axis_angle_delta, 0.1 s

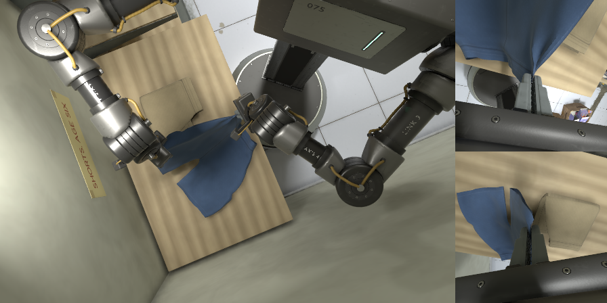R 493 -335 258, 0 1 -100, -41 -91 -1, 4. L 301 -148 177, -6 -35 -94, -60 -73 31, 4. Base. Camera 497 -123 1226, -7 -2 -100, -32 95 0

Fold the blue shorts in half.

right position: 0.1 0.0 -0.1; rotation: -0.08 -0.11 -0.99 0.3; gripper: 0.6
left position: 0.0 -0.1 -0.1; rotation: 0.47 0.86 -0.21 0.1; gripper: 0.6
base: 0.0 0.0 0.0
